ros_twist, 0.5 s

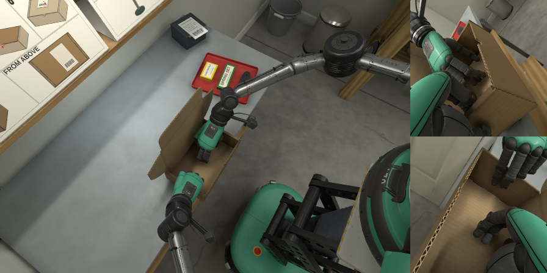R 485 19 16, -4 0 -100, 5 100 0, 52, tips 15 14 124, 24 82 125, 6 80 124, -10 40 64, -22 39 59. L 475 170 45, 32 -13 -94, -3 99 -15, 3, tips 15 -30 124, 23 -48 125, 5 -49 125, -10 -43 56, -22 -41 51. Base. Camera 355 321 814, 20 -38 -90, -83 -55 5

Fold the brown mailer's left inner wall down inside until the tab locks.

right_twist: {linear: {x: 0.000, y: 0.000, z: 0.000}, angular: {x: 0.00, y: 0.00, z: 0.00}}
right_gripper: {position: 0.059}
right_thumb: {thumb_x: 0.000, thumb_y: 0.000, thumb_z: 0.000}
right_index: {index_x: 0.000, index_y: 0.000, index_z: 0.000}
right_middle: {middle_x: 0.000, middle_y: 0.000, middle_z: 0.000}
right_ring: {ring_x: 0.000, ring_y: 0.000, ring_z: 0.000}
right_little: {little_x: 0.000, little_y: 0.000, little_z: 0.000}
left_twist: {linear: {x: 0.000, y: 0.002, z: 0.003}, angular: {x: -0.36, y: -0.01, z: -0.01}}
left_gripper: {position: 0.000}
left_thumb: {thumb_x: 0.000, thumb_y: 0.000, thumb_z: 0.000}
left_index: {index_x: 0.001, index_y: 0.002, index_z: -0.002}
left_middle: {middle_x: -0.001, middle_y: 0.002, middle_z: -0.002}
left_ring: {ring_x: 0.000, ring_y: 0.000, ring_z: 0.000}
left_little: {little_x: 0.000, little_y: 0.000, little_z: 0.000}
cmd_vel: {linear: {x: 0.000, y: 0.000}, angular: {z: 0.000}}
